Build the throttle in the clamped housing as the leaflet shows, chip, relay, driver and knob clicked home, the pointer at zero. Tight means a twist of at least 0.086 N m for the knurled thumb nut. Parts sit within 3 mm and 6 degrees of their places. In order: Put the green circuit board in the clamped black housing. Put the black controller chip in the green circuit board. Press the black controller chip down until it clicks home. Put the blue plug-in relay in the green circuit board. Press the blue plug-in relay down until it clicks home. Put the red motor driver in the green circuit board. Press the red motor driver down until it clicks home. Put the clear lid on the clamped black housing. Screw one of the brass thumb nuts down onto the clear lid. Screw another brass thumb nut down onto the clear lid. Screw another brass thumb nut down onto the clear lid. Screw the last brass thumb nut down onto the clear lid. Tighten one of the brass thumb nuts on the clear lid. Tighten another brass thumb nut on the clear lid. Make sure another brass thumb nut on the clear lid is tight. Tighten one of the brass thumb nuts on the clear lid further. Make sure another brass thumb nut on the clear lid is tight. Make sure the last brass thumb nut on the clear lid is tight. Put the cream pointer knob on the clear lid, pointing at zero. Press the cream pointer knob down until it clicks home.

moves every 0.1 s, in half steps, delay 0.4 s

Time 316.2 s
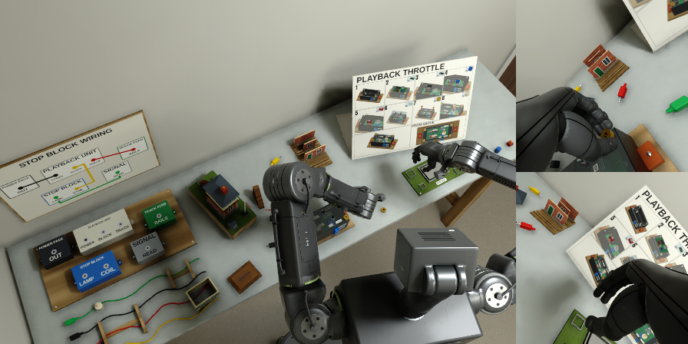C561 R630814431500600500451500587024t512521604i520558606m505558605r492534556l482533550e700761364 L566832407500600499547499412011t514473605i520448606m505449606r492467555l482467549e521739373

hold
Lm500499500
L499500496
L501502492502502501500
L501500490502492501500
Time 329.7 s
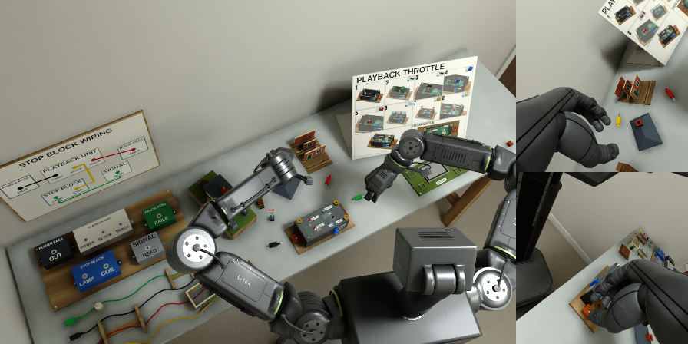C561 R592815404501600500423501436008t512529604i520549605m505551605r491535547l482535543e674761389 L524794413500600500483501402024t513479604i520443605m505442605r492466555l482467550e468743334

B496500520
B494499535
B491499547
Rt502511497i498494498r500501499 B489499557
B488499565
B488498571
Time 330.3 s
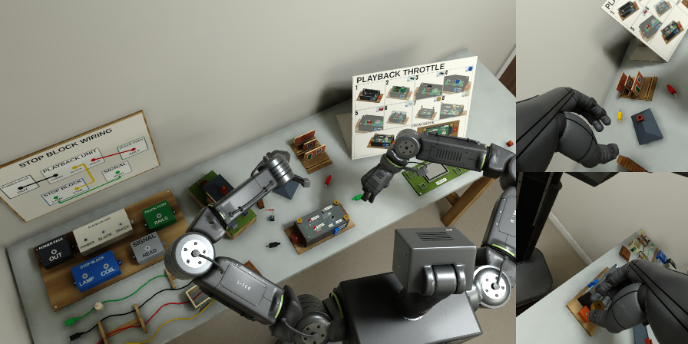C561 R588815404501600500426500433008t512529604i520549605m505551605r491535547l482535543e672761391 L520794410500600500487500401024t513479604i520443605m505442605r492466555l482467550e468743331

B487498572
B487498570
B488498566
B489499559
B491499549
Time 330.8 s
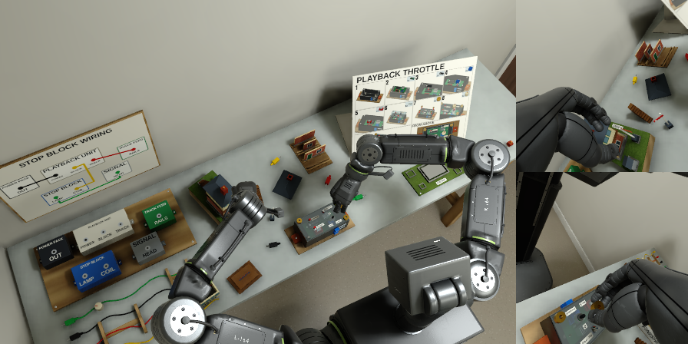C561 R565815394501600500444501417008t512529605i519549605m505551605r491536547l482535542e650761402 L497794384500600501511501401024t513479604i520443605m505442605r492466555l482467550e465743297

B494499537
B496500524
hold
hold
hold
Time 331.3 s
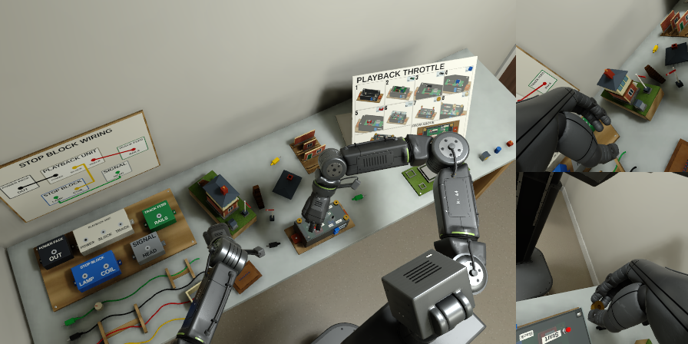C561 R546815381501600501464501407008t512529605i519549605m505551605r491536547l482535542e626761408 L482794356500600501533501405024t513479604i520443605m505442605r492466555l482467550e471743262

hold
hold
hold
hold
hold
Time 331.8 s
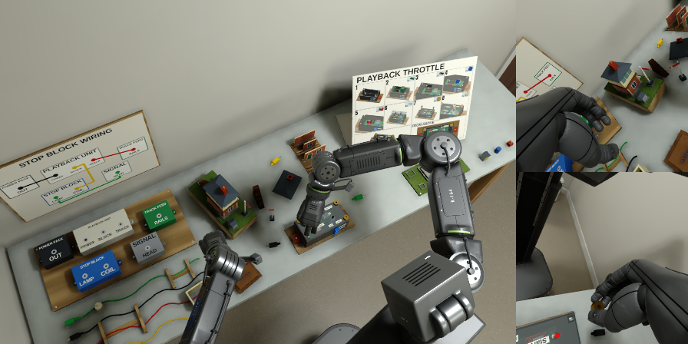C561 R544815380500600501466501406008t512529605i519549605m505551605r491536547l482535542e622761408 L481794353500600500535500406024t513479604i520443605m505442605r492466555l482467550e473743257

R504516501
R508534502500502500500
R510546503
R510544503499502502500
R508530502
hold
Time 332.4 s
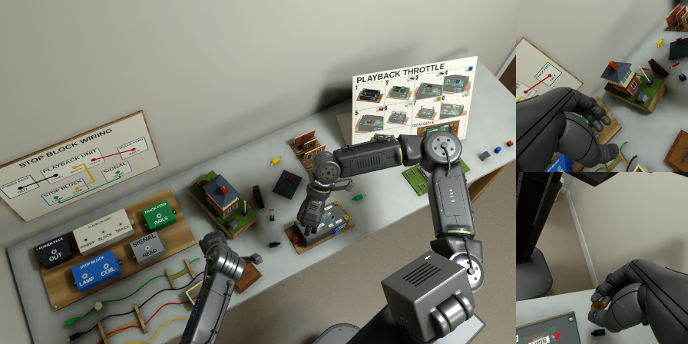C561 R544815380500600501466501406008t512529605i519549605m505551605r491536547l482535542e622761408 L481794353500600501535501406024t513479604i520443605m505442605r492466555l482467550e473743257

R503504499
Rt500511496
hold
hold
R499510497
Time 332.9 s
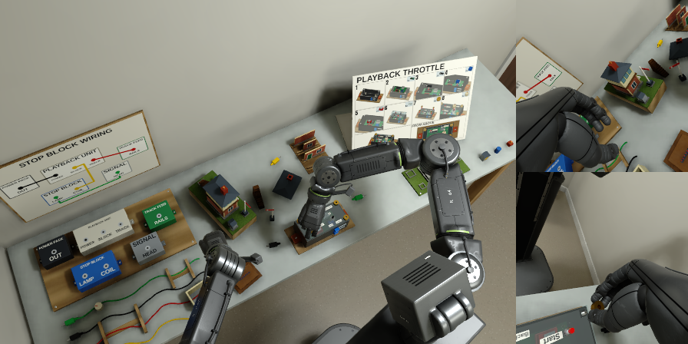C561 R545823381500600500465500406008t512529605i519549605m505551605r491536547l482535542e623765409 L481794353500600501535501406024t513479604i520443605m505442605r492466555l482467550e473743257

R497522495
R497532495500502500500e489508501
R497532495
R497522495
R499512496500500500500
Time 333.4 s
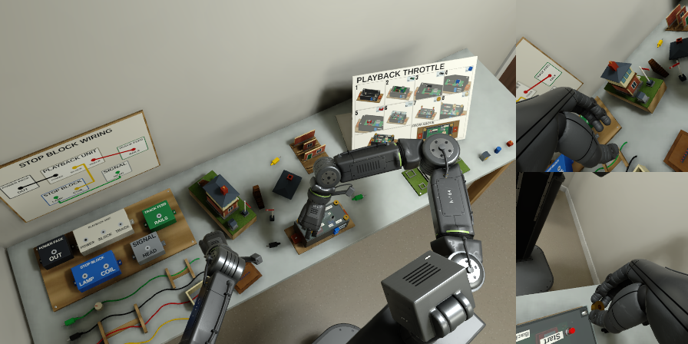C561 R545824380500600500465500406008t511529604i519548605m505551605r491536547l482535542e623765409 L481794353500600501535501406024t513479604i520443605m505442605r492466555l482467550e473743257

hold
R503500499
hold
hold
hold
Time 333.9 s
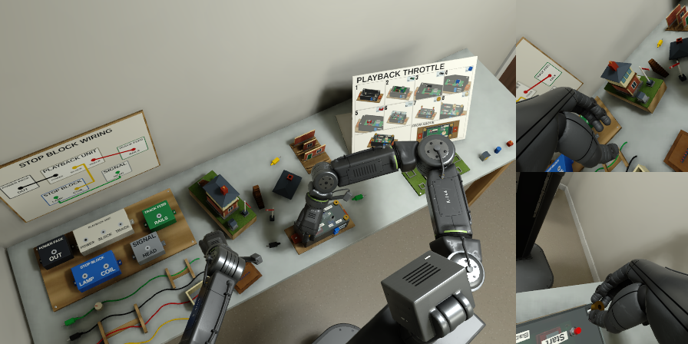C561 R544829380500600500464500407008t511529604i519548605m505551605r491536547l482535542e621767409 L481794353500600501535501406024t513479604i520443605m505442605r492466555l482467550e473743257

R502502501
R502504501
R502508501
R501510498t502511497m500494497
R501510498
R501508498
R503506499
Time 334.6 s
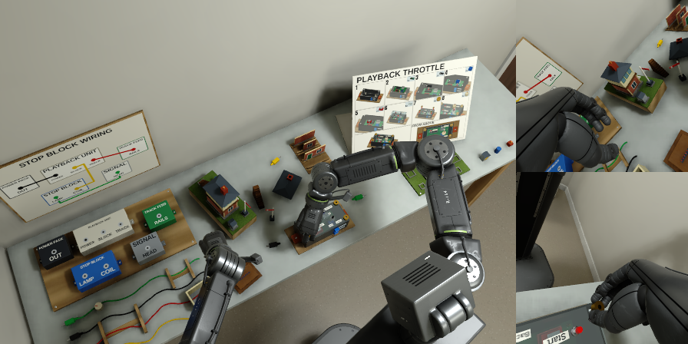C561 R544830380500600500465500407008t511529604i519548605m505551605r491536547l482535542e621767409 L481794353500600501535501406024t513479604i520443605m505442605r492466555l482467550e473743257

R503498499
Rt502513496m500496499
hold
hold
hold
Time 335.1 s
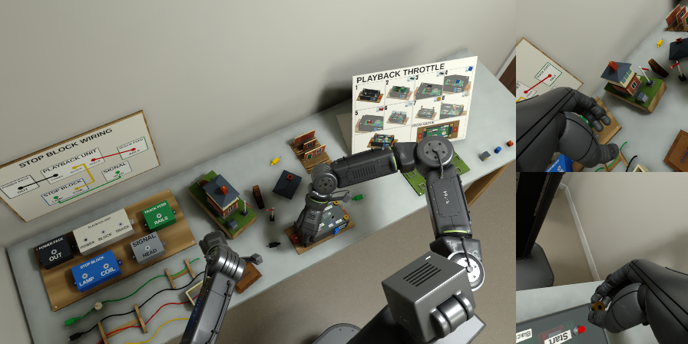C561 R544831380500600500464500407008t512528605i519547605m505550604r491536547l482535542e621768409 L481794353500600501535501406024t513479604i520443605m505442605r492466555l482467550e473743257

hold
R503494499
R501490498
R501484498
R501482498
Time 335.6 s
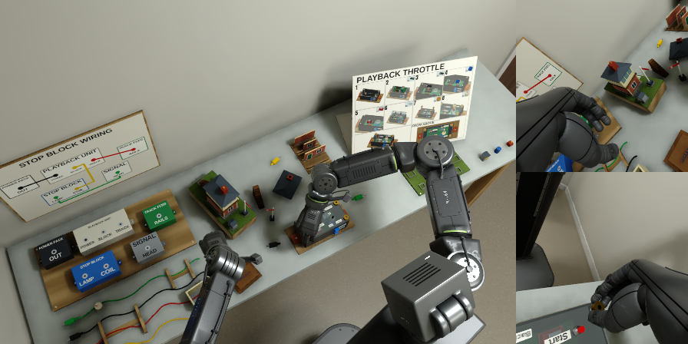C561 R544831380500600500465500407008t512528605i519548605m505551605r491536547l482535542e621768409 L481794353500600501535501406024t513479604i520443605m505442605r492466555l482467550e473743257

R503482499
R503484499
R503488499
hold
hold
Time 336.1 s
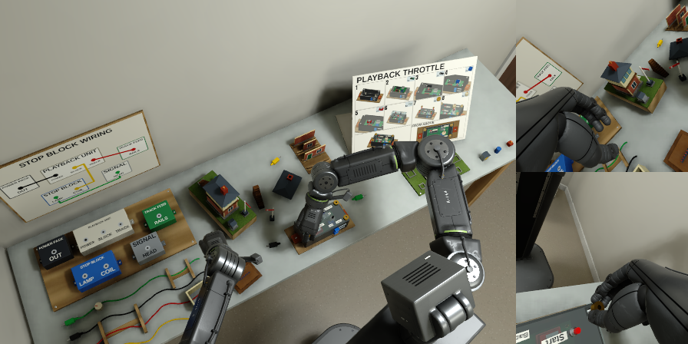C561 R544829380500600500465500407008t512528605i519548605m505551605r491536547l482535542e621767409 L481794353500600501535501406024t513479604i520443605m505442605r492466555l482467550e473743257

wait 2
R501504498
R501510498
R501514498
R501514498
R501514498
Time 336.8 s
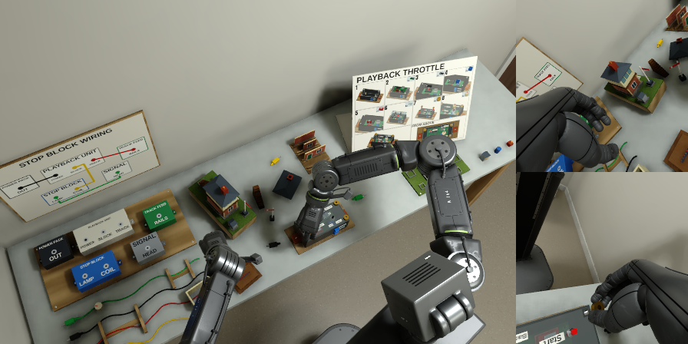C561 R544827380500600500464500407008t512528605i519548605m505551605r491536547l482535542e622767409 L481794353500600501535501406024t513479604i520443605m505442605r492466555l482467550e473743257

R501512498
R503512499
R503510499
R503510499
hold
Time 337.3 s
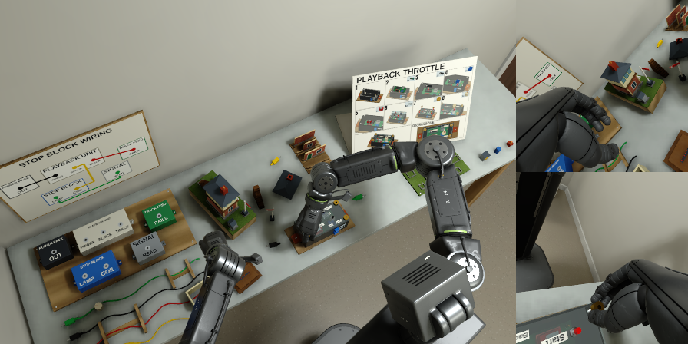C561 R544830379500600500465500406008t512528605i519548605m505551605r491536547l482535542e621768409 L481794353500600501535501406024t513479604i520443605m505442605r492466555l482467550e473743257

hold
hold
R502500501500532500500e517488499
R502500501500566500500
R502498501500596500500
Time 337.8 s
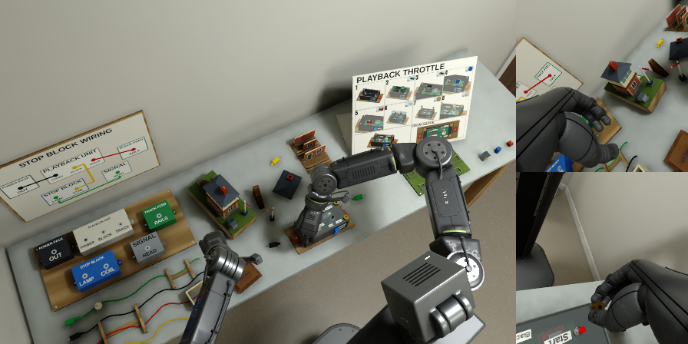C561 R544832379500600500465500406008t512529605i519548605m505551605r491536547l482535542e621769409 L481794353500600501535501406024t513479604i520443605m505442605r492466555l482467550e473743257

R503498499502612501500e545444490
R501500498499614502500t502510497m500493497
R501500496499608502500e522452490
R501498496497600503500e523508499
R501500496499606502500e516552508
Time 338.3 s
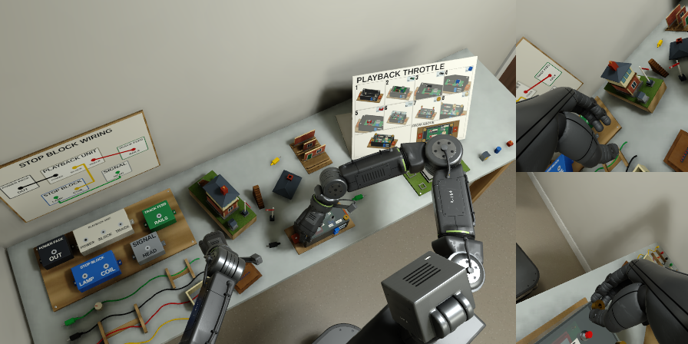C561 R544832380501600501432501426008t512530604i520549605m505552605r491536547l482535542e626766409 L481794352500600501535501406024t513479604i520443605m505442605r492466555l482467550e473743257

R500498500501624504500
R497498501503640505500e450546511
R497496501503650505500t504509497e400512503
R496498501503652505500e353456487
R497498501503652503500e314384450
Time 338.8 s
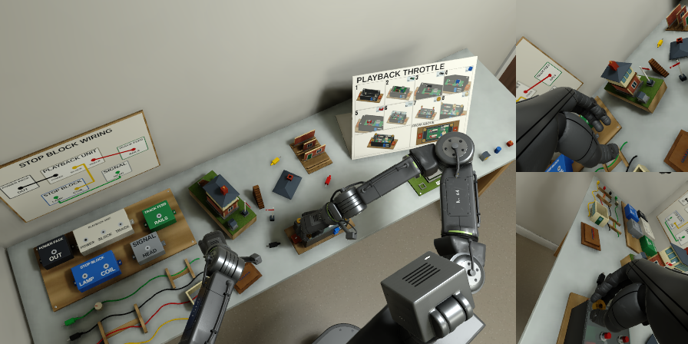C561 R544832379503600500401503487007t511530604i520548605m506552605r491536547l482535542e632761408 L480794353500600501535500406024t513479604i520443605m505442605r492466555l482467550e473743257

R499498502506652502500e303348412
R501496504506654500500e320360388
R503496505507648498500e355400389
R503496503505634497500e389430396
R503496503504604499500t502506498i500497499m500497499e421448413
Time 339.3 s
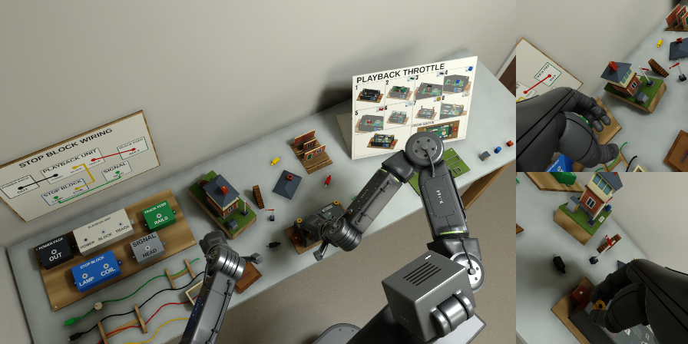C561 R543832379501600497439503579008t511530604i519548605m506552605r491536547l482535542e611759407 L481794353500600500535500406024t513479604i520443605m505442605r492466555l482467550e473743257

R506496502503562499500t500501500i500499500m500501500e453462438
R506494500502514501500t499500500i500501500
R504494499500462500500t500499500i500502500m500502500e505474485
R505496497500418500500i500503500m500503500
R504498499500384500500t500499499i500503500m500503500e560494541
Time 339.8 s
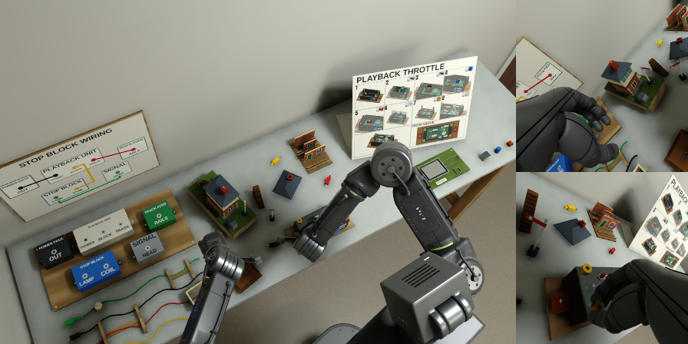C561 R543832380500600500538500593009t512528605i520547605m506551605r491536547l482535542e582738387 L480794352500600501535500406024t513479604i520443605m505442605r492466555l482467550e473743257

R505498497500364500500t500499499e586508564
R505500497500354500500m500499500e623538593
R505498497499350502500e660574609
R505500497499348502500t500499500i500502500m500499500r500499502l500499502e684606607
R504498501501348503500m500501500r500499503e687616584
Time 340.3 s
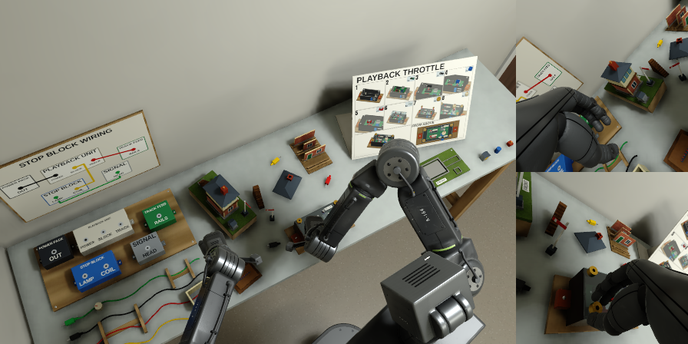C561 R543832380500600500496500600015t512525605i520551605m506555605r491536547l482535542e584732384 L481794352500600501535501406024t513479604i520443605m505442605r492466555l482467550e473743257

R505500504501348503500i500502500r500497504l500498505e655588549
R505498504501362504500t501500500
R501496503498392506500r500499502
R498494499498418508500
R497494503498436506500m500499500r500500501l501500501e471448478
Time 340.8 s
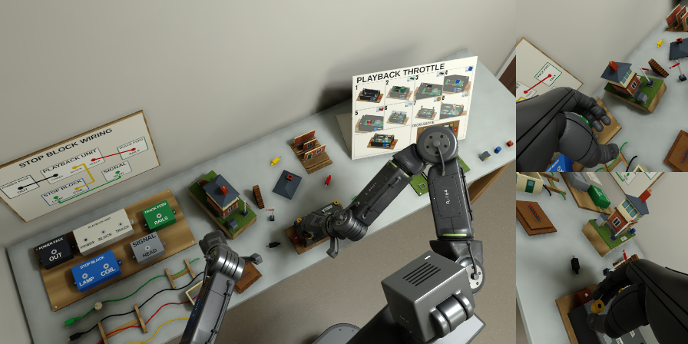C561 R544832379503600499410503543017t512524604i520554605m506554605r492535549l482534544e615746404 L481794353500600501535501406024t513479604i520443605m505442605r492466555l482467550e473743257

R494494504501444504500r500500501
R495496503501440503500t500502500i500497500m499500500r500501504l501500502e532580530
R500498500500416500500t500504500i500495500m500501500r500501503
R506500502497390501500
R505498497497380503500t500503500i500495500
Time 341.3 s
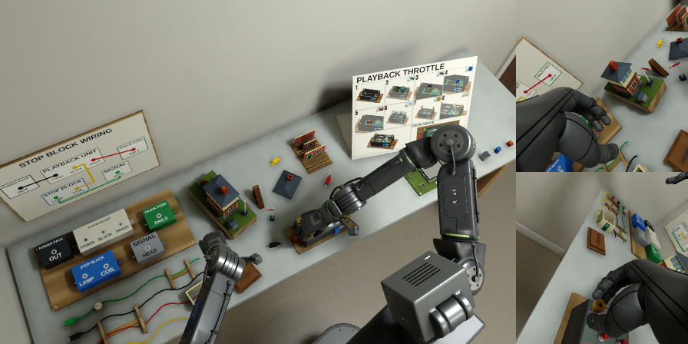C561 R544832379502600499403501477018t513524604i520555605m506555605r492533552l482533548e623743403 L481794353500600501535501406024t513479604i520443605m505442605r492466555l482467550e473743257

R502500494495388503500t500503500i500499499
R501500492497420503500t500503500i499499499
Rt500501500i499496499
Rt500505498i499494499m500497499r500500499l500500499
Rt501510496i499492498m499495498r500500497l500500498
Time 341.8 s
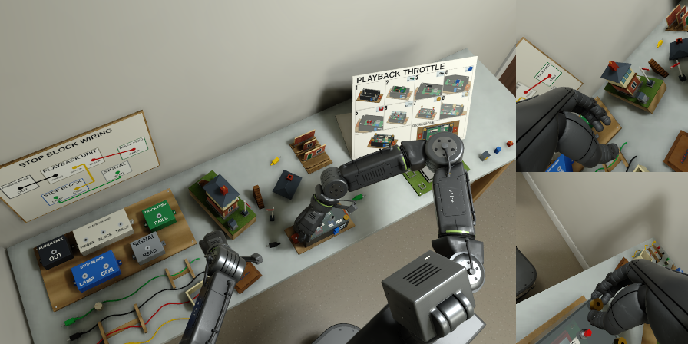C561 R544832380501600501435501424014t513528604i521553606m506556605r492534555l482533550e625762409 L481794353500600501535501406024t513479604i520443605m505442605r492466555l482467550e473743257

Rt501508497i499496498m499497499
Rt501506498i500497499r500500498l501500498
R499498497500514500500t501508498r500500498l501500498
R499498497501546498500t501509498i499496499m500499500r500500498e521482499
R501500498503578499500t501510497i499495499r500500498l500500498
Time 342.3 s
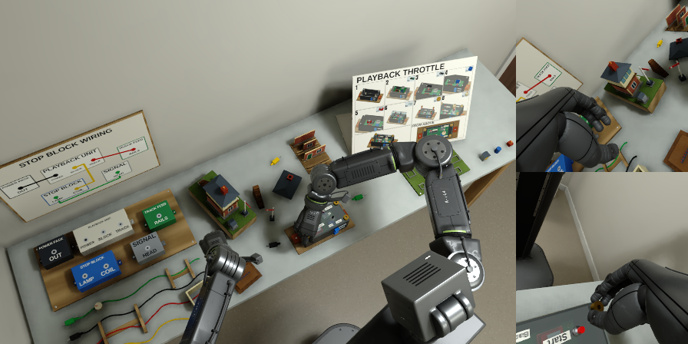C561 R544832379500600499465499406009t513528604i520548605m505552604r492534553l482533548e620767409 L481794353500600501535501406024t513479604i520443605m505442605r492466555l482467550e473743257

R500500500502602501500t501511496r500500498l500500498e547446492
R498500499501614503500i499493498m500498500r500500498
R498498499499608502500t501510497r500501498l500501498e507408479
R499498497497594501500i498492497e503438484
R499498497497584501500e515498499
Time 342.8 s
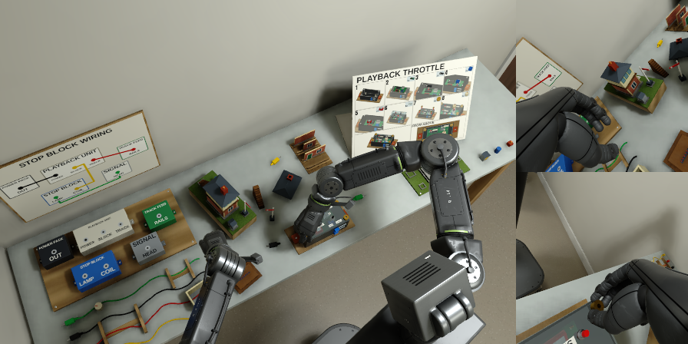C561 R544832380501600501440501420009t513529604i520549605m505552604r492534550l482533546e623765409 L481794353500600500535500406024t513479604i520443605m505442605r492466555l482467550e473743257

R499500497499588502500e523552512
R499498502501610503500t503511497i498494498r499501499l500501499
R499498504503632503500
R496496505503648503500e420534507
R497496503503654505500e369482489
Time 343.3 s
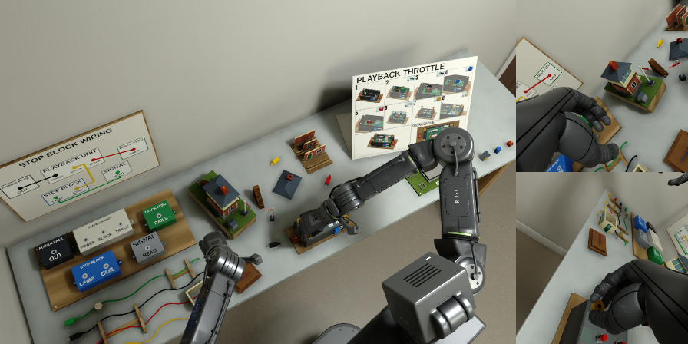C561 R544832379502600500403502474008t512529604i521547605m505551604r492534548l482534543e628753406 L481794352500600501535501406024t513479604i520443605m505442605r492466555l482467550e473743257

R499498504505654504500e332424462
R501498504506652502500e316384427
R503496505507652498500e322378400
R504496506507648498500e352402393
R504496506507636498500t504510497m500498499r500501500e385430401
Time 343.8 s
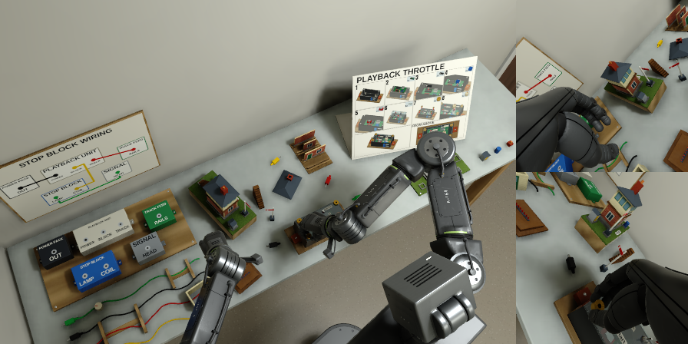C561 R544832379501600497428503569008t512529604i521548605m505551604r491535547l482535543e619761408 L481794353500600501535501406024t513479604i520443605m505442605r492466555l482467550e473743257

R505496504505612497500t503507498i499496498m500499499e416450416
R504496501503570499500t500502500i500499500m500501500r500499500e447464438
R504496499501526498500t499501499i500501500r500499500e473472460
R503494499501472498500t499500499i500502500m500502500
R503496497501428498500t500500499i500503500m500503500
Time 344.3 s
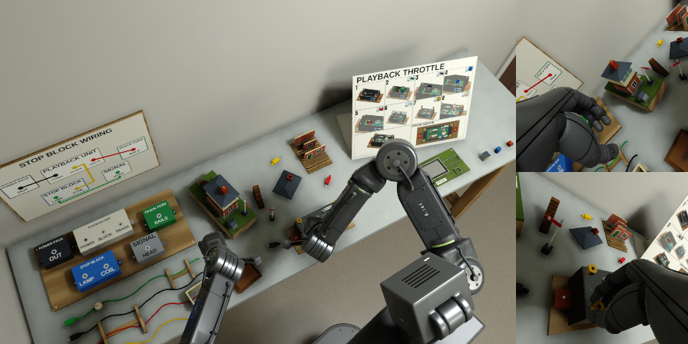C561 R543832379499600499523501597008t513528604i520547605m505550604r491536547l482535543e587740391 L480794352500600501535501406024t513479604i520443605m505442605r492466555l482467550e473743257

R503496497500390500500t500499499i500503500m500503500e550488527
R505498497500368500500t500499500i500503500e581502556
R505500497500356500500m500499500e616532589
R505500497500350500500e654570609
R505500497499348502500i500503500m500499501r500500502l500499502e683602608
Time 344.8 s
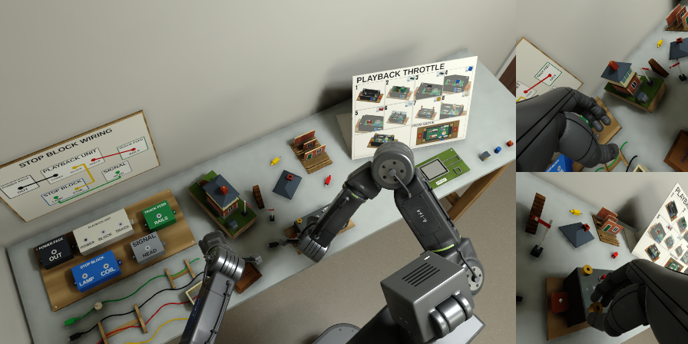C561 R543832380500600500519500598013t512526604i520550605m505553604r491535547l482535543e581734383 L481794353500600501535501406024t513479604i520443605m505442605r492466555l482467550e473743257

R504498501499348502500m500501501r500499503l500498504e690616588
R505498504501350503500e667598555
R505498504501358504500l501500503
R503498503500382506500r500500502l501500501
R499496502498408506500l501500501e492442479
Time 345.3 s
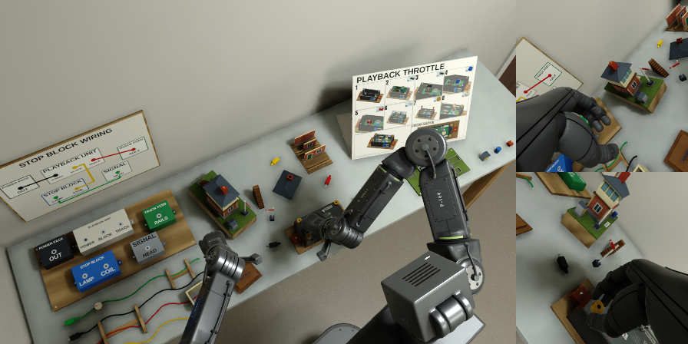C561 R543832379502600499424502565016t512524604i520553605m505553604r491535548l482534544e606741400 L481794353500600501535501406024t513479604i520443605m505442605r492466555l482467550e473743257

R497494503498430506500m501499500e480458483
R494494504501438504500r500500501e501514504
R495496503501428503500t500504500i499496500m501501500r500500504l500500503e527586528
R500498500499404502500
R504500499497384501500t500504500i500495500m500501500
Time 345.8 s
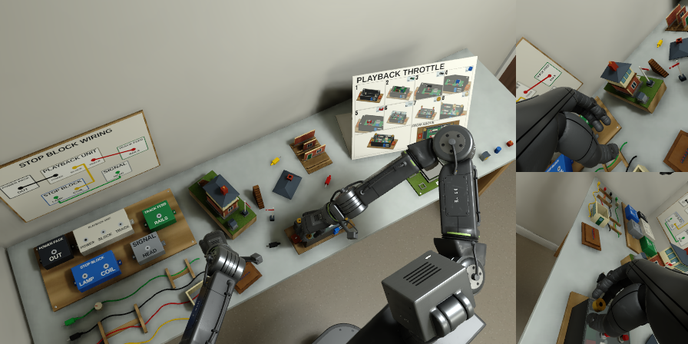C561 R545832379502600500402502481018t512524604i520555605m505555605r491534552l482533547e626747405 L481794353500600500535500406024t513479604i520443605m505442605r492466555l482467550e473743257

R503500497495380503500t500504500i501500500
R501500492495394503500t500504500i500499499
R501500492497432501500t500502500
R500498494499466502500t501504498i499496499m500498499r500500499l500500499
Rt501509497i499494499m500496499r500500498l500500498
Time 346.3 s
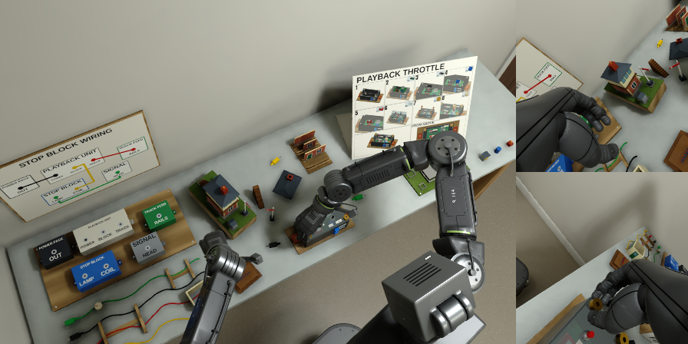C561 R544832380501600501432502427013t512528604i520553606m506555605r492534556l482533550e627760408 L481794353500600501535501406024t513479604i520443605m505442605r492466555l482467550e473743257

Rt501513496i499494499m499495499r500500497l501500498
Rl501500498
Rt501513496i499495499r500500498l501500498
R499500496503524499500r500500498e511486499
R499500497503556499500i499495498r500500498l500500498
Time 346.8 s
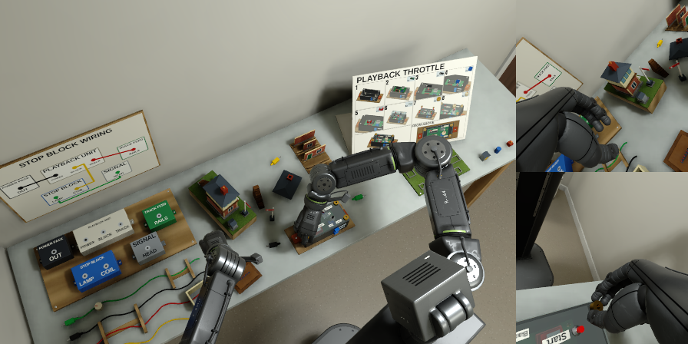C561 R544832379500600499465499406011t513528605i520550605m506554604r492534555l482533549e620768409 L481794353500600500535500406024t513479604i520443605m505442605r492466555l482467550e473743257

R499500497502588501500r500500498l500500498e546464496
R499500497502608501500r500500498
R498500499501614503500r500500498l500500498e525414483
R498498499499606502500t501511496i499494498r500501498e508418482
R499498497497596503500e511462491
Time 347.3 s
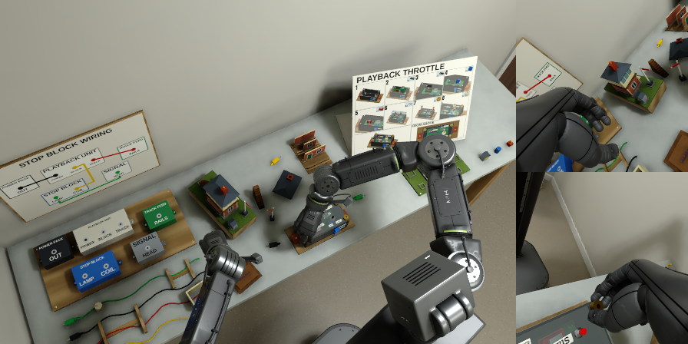C561 R544832380501600500449501414008t512529605i520549605m505551604r492534551l482533546e622767409 L481794353500600500535500406024t513479604i520443605m505442605r492466555l482467550e473743257

R499498496497590503500e522524503
R499500497499602502500
R497498501503624503500t503511496r500501499l500501499
R497496503505642504500
R497496503504650506500e398514502
